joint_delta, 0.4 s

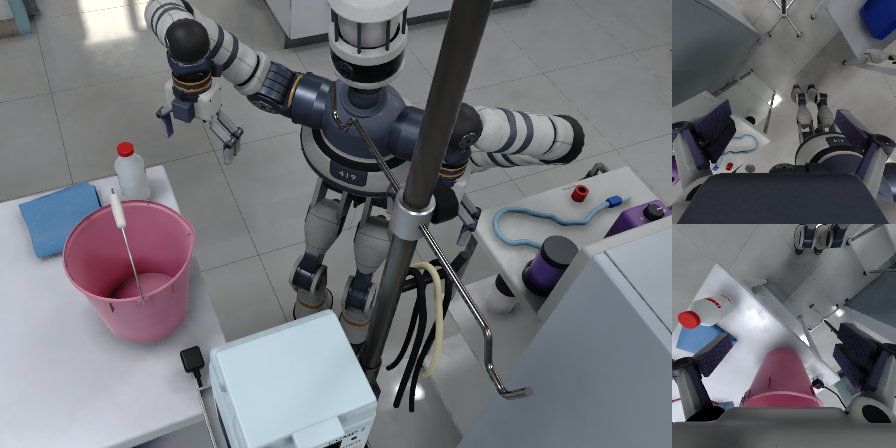R joints 170 38 66 85 -45 -111 45, 345 -220 1127, 0 0 -100, 0 100 0, 120. L joints 170 39 67 86 -45 -111 46, 340 220 1128, 0 0 -100, 0 -100 0, 120. Torso joints 402. Camera 1047 254 1966, -60 -16 -78, -37 93 8

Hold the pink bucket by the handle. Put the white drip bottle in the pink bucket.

R501699588656341506493455 L455473566477503603610483
